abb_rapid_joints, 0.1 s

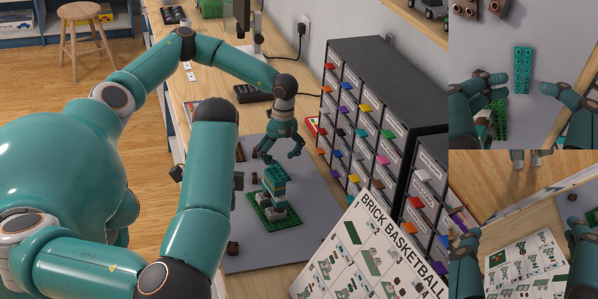R joints 124 63 -60 120 118 -101 6, 366 -102 277, 0 1 -100, 9 100 1, 126, tips 0 -75 146, 12 74 147, -12 74 147. L joints 85 93 -72 96 -83 75 48, 489 441 51, 1 0 -100, 91 42 1, 41, tips 0 31 129, 12 -28 131, -12 -27 131. Torso joints 403. Base. Camera 446 -827 955, -8 82 -57, 100 9 -1
T_ROB_R: MoveAbsJ [123.7,62.7,-59.8,120.0,117.7,-101.3,5.6], vmax, fine, tool0;
T_ROB_R: g_MoveTo 126.1;
T_ROB_R: Set_thumb [0.0,-74.9,145.6];
T_ROB_R: Set_index [11.5,73.6,146.7];
T_ROB_R: Set_middle [-11.5,73.6,146.7];
T_ROB_L: MoveAbsJ [85.2,93.3,-71.8,96.3,-83.2,74.8,48.4], vmax, fine, tool0;
T_ROB_L: g_MoveTo 41.2;
T_ROB_L: Set_thumb [0.0,30.7,129.1];
T_ROB_L: Set_index [11.5,-27.7,130.8];
T_ROB_L: Set_middle [-11.5,-27.4,130.6];
Set_torso [402.8];
Set_base [0.0,0.0,0.0];

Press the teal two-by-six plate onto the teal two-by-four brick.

T_ROB_L: MoveAbsJ [85.3,93.2,-71.7,96.2,-83.1,74.9,48.4], vmax, fine, tool0;
T_ROB_L: g_MoveTo 38.1;
T_ROB_L: Set_thumb [0.0,27.9,129.2];
T_ROB_L: Set_index [11.5,-27.4,130.7];
T_ROB_L: Set_middle [-11.5,-26.8,130.9];
